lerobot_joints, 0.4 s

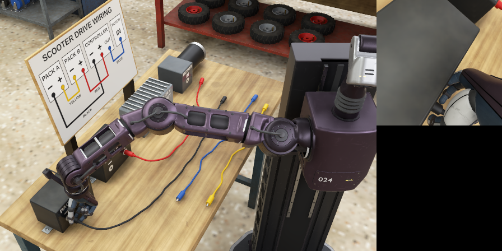R joints 52 105 -88 55 -64 70 -23, 156 -717 43, 47 -32 -82, -71 41 -57, 23, tips 10 24 103, 24 57 105, 5 60 105, -8 35 49, -18 34 45. Torso joints 604. Base. Camera 863 -374 1072, -73 -2 -68, -2 100 0
{"j1.pos": 52.2, "j2.pos": 105.2, "j3.pos": -87.6, "j4.pos": 54.8, "j5.pos": -63.8, "j6.pos": 69.7, "j7.pos": -23.2, "grip.pos": 28, "thumb_x.pos": 10.1, "thumb_y.pos": 23.6, "thumb_z.pos": 103.1, "index_x.pos": 24.3, "index_y.pos": 57.3, "index_z.pos": 104.8, "middle_x.pos": 5.0, "middle_y.pos": 60.5, "middle_z.pos": 105.3, "ring_x.pos": -8.4, "ring_y.pos": 35.3, "ring_z.pos": 49.1, "little_x.pos": -18.2, "little_y.pos": 33.9, "little_z.pos": 44.7, "t1.pos": 603.6, "forward.pos": 0.0, "left.pos": 0.0, "turn_left.pos": 0.0}

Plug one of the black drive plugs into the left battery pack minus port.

{"j1.pos": 51.9, "j2.pos": 105.7, "j3.pos": -87.1, "j4.pos": 56.2, "j5.pos": -64.2, "j6.pos": 69.6, "j7.pos": -22.3, "grip.pos": 29, "thumb_x.pos": 11.3, "thumb_y.pos": 21.0, "thumb_z.pos": 103.9, "index_x.pos": 20.3, "index_y.pos": 57.3, "index_z.pos": 104.8, "middle_x.pos": 5.1, "middle_y.pos": 57.3, "middle_z.pos": 105.8, "ring_x.pos": -8.3, "ring_y.pos": 34.2, "ring_z.pos": 54.3, "little_x.pos": -18.0, "little_y.pos": 33.3, "little_z.pos": 48.0, "t1.pos": 603.6, "forward.pos": 0.0, "left.pos": -0.1, "turn_left.pos": 0.0}
